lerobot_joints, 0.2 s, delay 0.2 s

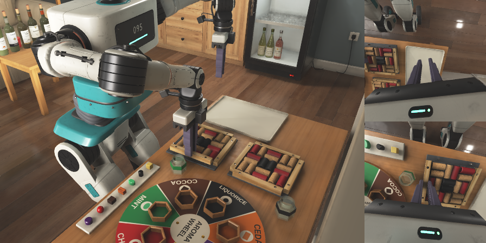R joints 101 21 -116 115 -90 66 96, 356 -62 42, 0 0 -100, 8 100 0, 15. L joints 114 73 -105 134 -79 91 -112, 320 280 168, 0 0 -100, -14 99 0, 23. Torso joints 293. Base. Camera 688 -773 668, -38 75 -55, 89 45 -1
{"right_j1.pos": 100.5, "right_j2.pos": 21.3, "right_j3.pos": -115.8, "right_j4.pos": 114.9, "right_j5.pos": -90.2, "right_j6.pos": 66.0, "right_j7.pos": 95.9, "right_grip.pos": 12, "left_j1.pos": 113.8, "left_j2.pos": 72.5, "left_j3.pos": -104.8, "left_j4.pos": 133.6, "left_j5.pos": -79.4, "left_j6.pos": 90.8, "left_j7.pos": -111.6, "left_grip.pos": 18, "t1.pos": 293.1, "forward.pos": 0.0, "left.pos": 0.0, "turn_left.pos": 0.0}

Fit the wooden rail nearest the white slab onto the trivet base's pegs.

{"right_j1.pos": 100.2, "right_j2.pos": 21.2, "right_j3.pos": -116.1, "right_j4.pos": 114.8, "right_j5.pos": -90.6, "right_j6.pos": 65.7, "right_j7.pos": 96.1, "right_grip.pos": 11, "left_j1.pos": 113.8, "left_j2.pos": 72.5, "left_j3.pos": -104.8, "left_j4.pos": 133.6, "left_j5.pos": -79.4, "left_j6.pos": 90.8, "left_j7.pos": -111.6, "left_grip.pos": 18, "t1.pos": 293.1, "forward.pos": 0.0, "left.pos": 0.0, "turn_left.pos": 0.0}
